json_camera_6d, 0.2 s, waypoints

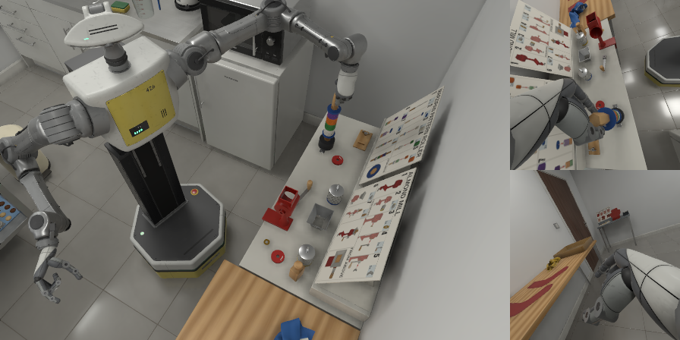R -608 380 1109, 74 67 12, -51 66 -55, 48, tips 11 7 134, 16 95 136, 7 47 80, -11 44 71. L 333 -291 1388, 5 19 98, 7 -98 19, 14, tips 15 -29 134, 16 -70 135, 7 -48 68, -11 -46 60. Base. Camera 2064, -1 -58 -81
{"right": {"position": [-0.608, 0.380, 1.109], "rotation": [0.447, -0.346, -0.825, -0.508, 0.660, -0.553], "gripper": 0.048, "thumb": [0.011, 0.007, 0.134], "index": [0.016, 0.095, 0.136], "middle": [0.007, 0.047, 0.080], "ring": [-0.011, 0.044, 0.071]}, "left": {"position": [0.333, -0.291, 1.388], "rotation": [-0.996, -0.058, 0.063, 0.069, -0.980, 0.186], "gripper": 0.014, "thumb": [0.015, -0.029, 0.134], "index": [0.016, -0.070, 0.135], "middle": [0.007, -0.048, 0.068], "ring": [-0.011, -0.046, 0.060]}, "base": [0.000, 0.000, 0.000]}

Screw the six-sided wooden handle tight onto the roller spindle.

{"right": {"position": [-0.608, 0.379, 1.109], "rotation": [0.452, -0.348, -0.822, -0.503, 0.661, -0.557], "gripper": 0.049, "thumb": [0.011, 0.005, 0.134], "index": [0.017, 0.095, 0.136], "middle": [0.007, 0.047, 0.079], "ring": [-0.011, 0.044, 0.070]}, "left": {"position": [0.331, -0.292, 1.389], "rotation": [-0.826, -0.457, 0.330, 0.509, -0.856, 0.087], "gripper": 0.000, "thumb": [0.017, -0.050, 0.128], "index": [0.020, -0.049, 0.128], "middle": [0.007, -0.048, 0.068], "ring": [-0.011, -0.045, 0.061]}, "base": [0.000, -0.001, 0.000]}
